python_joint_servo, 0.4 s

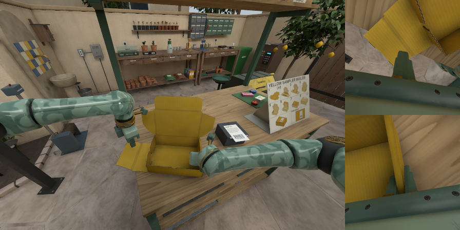R joints 84 35 -102 122 65 -102 132, 479 -129 25, 55 -5 -83, -9 -100 1, 9. L joints 103 38 -99 100 122 -100 38, 502 176 104, -1 1 -100, -82 -58 0, 0. Torso joints 283. Base. Head 0 37. Camera 173 0 513, 80 0 -60, 0 -100 0
right.servo_j([1.463, 0.614, -1.782, 2.127, 1.143, -1.775, 2.298])
right.gripper.move(0.009)
left.servo_j([1.793, 0.662, -1.736, 1.740, 2.132, -1.745, 0.655])
left.gripper.move(0.000)
torso.move(0.283)
base.move(0.000, 0.000, 0.000)
head.move(0.001, 0.648)

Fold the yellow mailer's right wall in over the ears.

right.servo_j([1.446, 0.609, -1.790, 2.105, 1.109, -1.755, 2.291])
right.gripper.move(0.007)
left.servo_j([1.801, 0.761, -1.800, 1.692, 2.101, -1.675, 0.969])
